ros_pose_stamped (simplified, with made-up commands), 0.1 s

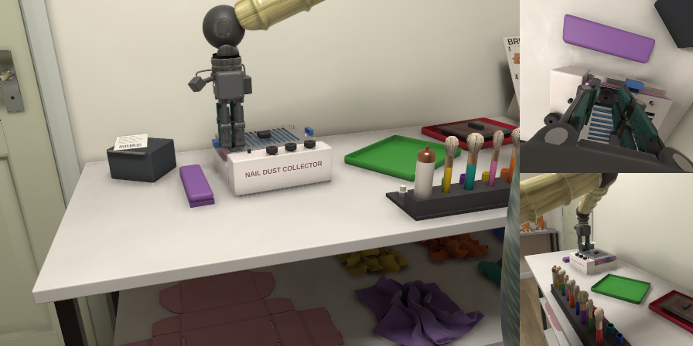R 798 102 106, 0 0 -100, 96 -29 0, 32. Base. Camera -53 512 387, 81 -46 -37, -50 -86 -4
pose: {position: {x: 0.7980, y: 0.1019, z: 0.1062}, orientation: {x: -0.804, y: -0.594, z: -0.001, w: 0.001}}
gripper: {position: 0.0318}
base: {forward: 0.0000, left: 0.0000, turn_left: 0.000}

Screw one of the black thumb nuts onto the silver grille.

pose: {position: {x: 0.7973, y: 0.1026, z: 0.1060}, orientation: {x: -0.788, y: -0.616, z: 0.002, w: -0.001}}
